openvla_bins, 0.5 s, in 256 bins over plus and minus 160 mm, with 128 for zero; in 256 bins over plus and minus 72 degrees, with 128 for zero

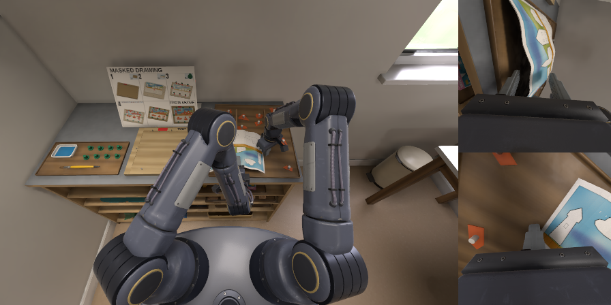R 182 2 907, 0 56 83, -83 46 -31, 0. L 37 53 818, 2 -56 83, 1 -83 -56, 58. Base. Head 0 56. Camera 770, 0 -56 -83

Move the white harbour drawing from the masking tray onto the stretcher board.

128 128 128 128 128 128 0 128 127 128 128 128 128 41 128 128 128 128 128
